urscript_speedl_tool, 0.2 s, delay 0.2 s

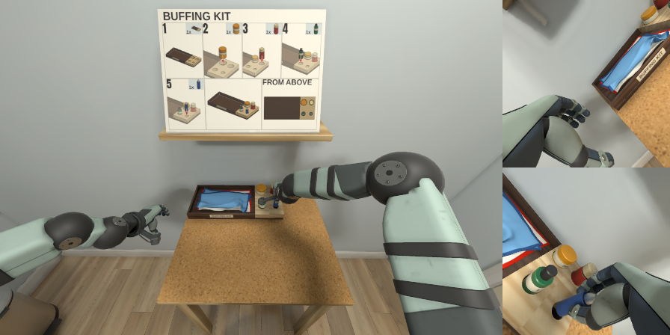R 107 543 479, 1 99 14, 2 -14 99, 16, tips 13 23 104, 17 51 105, 3 52 105, -11 46 102. L -308 511 336, 1 98 18, -1 18 -98, 60, tips 13 -3 105, 18 -75 106, 3 -75 106, -11 -75 102. Base. Head 0 38. Camera 634, 0 62 79, 100 0 0

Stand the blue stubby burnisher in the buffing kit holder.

speedl(in_tool([0.002, -0.005, 0.015, 0.00, 0.00, 0.00]), a=5) # right
rq_move(251) # right
set_thumb([0.000, 0.000, 0.000]) # right
set_index([0.000, 0.000, 0.000]) # right
set_middle([0.000, 0.000, 0.000]) # right
set_ring([0.000, 0.000, 0.000]) # right
speedl(in_tool([0.000, 0.000, 0.000, 0.00, 0.00, 0.00]), a=5) # left
rq_move(67) # left
set_thumb([0.000, 0.000, 0.000]) # left
set_index([0.000, 0.000, 0.000]) # left
set_middle([0.000, 0.000, 0.000]) # left
set_ring([0.000, 0.000, 0.000]) # left
set_base([0.000, 0.000, 0.00])
set_head([0.00, 0.00])
